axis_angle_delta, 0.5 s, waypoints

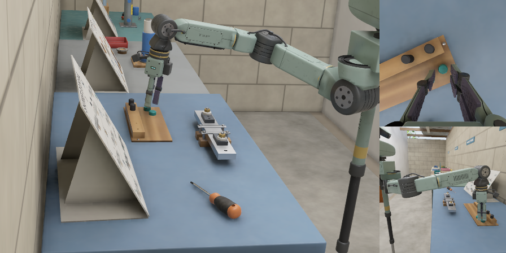R 809 -258 44, 13 -5 -99, -40 -92 0, 34. Base. Camera 1055 1682 681, -18 -92 -35, -98 17 7

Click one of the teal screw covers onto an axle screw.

position: 0.8 -0.4 -1.4; rotation: 0.40 0.92 0.01 7.6
